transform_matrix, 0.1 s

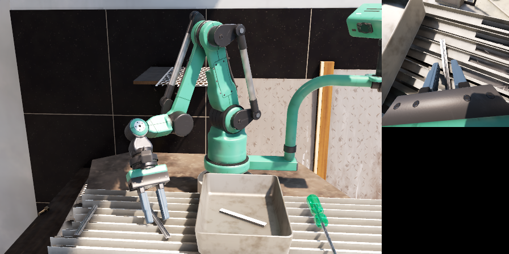R 237 -133 982, 52 31 -80, 50 -86 0, 22. Camera 916 1 1378, -95 -9 -30, -9 100 -1
matrix: 0.687 0.505 0.522 0.237 0.402 -0.863 0.306 -0.133 0.605 0.000 -0.796 0.982; gripper: 0.022

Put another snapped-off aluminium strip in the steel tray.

matrix: 0.687 0.506 0.522 0.237 0.403 -0.863 0.306 -0.132 0.605 0.000 -0.796 0.983; gripper: 0.000
